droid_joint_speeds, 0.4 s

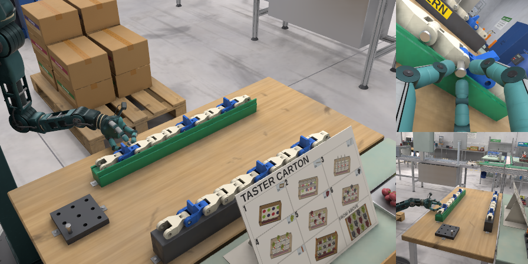R joints 50 -12 118 -1 -24 82, 294 -406 59, 0 -100 0, -98 0 20, 22, tips 0 -20 152, 17 10 153, -17 10 152. Torso joints 588. Base. Camera -152 -1472 921, 46 66 -59, 80 -60 -4

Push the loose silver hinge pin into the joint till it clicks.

[-0.10, -0.01, 0.20, -0.25, -0.57, -0.23, 0.92, 0.000, 0.010, 0.000, -0.015, -0.010, 0.000, 0.008, -0.005, 0.000, 0.000, 0.000, 0.000, 0.000]
